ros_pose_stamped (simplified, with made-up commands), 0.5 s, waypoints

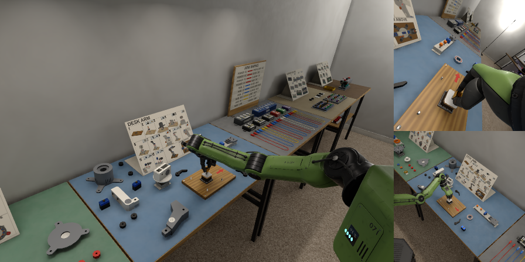R 405 -643 92, -2 1 -100, -72 -69 1, 5, tips 15 32 124, 16 58 126, 7 45 62, -10 43 55. Base. Camera 519 350 826, -4 -89 -46, -100 2 6
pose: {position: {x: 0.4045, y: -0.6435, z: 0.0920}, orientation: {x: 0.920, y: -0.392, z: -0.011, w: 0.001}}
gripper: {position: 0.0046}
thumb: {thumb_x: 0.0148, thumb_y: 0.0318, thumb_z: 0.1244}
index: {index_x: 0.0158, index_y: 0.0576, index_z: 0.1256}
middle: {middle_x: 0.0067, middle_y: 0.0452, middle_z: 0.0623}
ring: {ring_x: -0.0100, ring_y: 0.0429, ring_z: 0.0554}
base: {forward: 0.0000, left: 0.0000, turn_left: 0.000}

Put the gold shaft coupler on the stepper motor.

pose: {position: {x: 0.4035, y: -0.6443, z: 0.0867}, orientation: {x: 0.918, y: -0.396, z: -0.011, w: 0.001}}
gripper: {position: 0.0000}
thumb: {thumb_x: 0.0158, thumb_y: 0.0457, thumb_z: 0.1204}
index: {index_x: 0.0178, index_y: 0.0437, index_z: 0.1207}
middle: {middle_x: 0.0066, middle_y: 0.0452, middle_z: 0.0621}
ring: {ring_x: -0.0099, ring_y: 0.0421, ring_z: 0.0559}
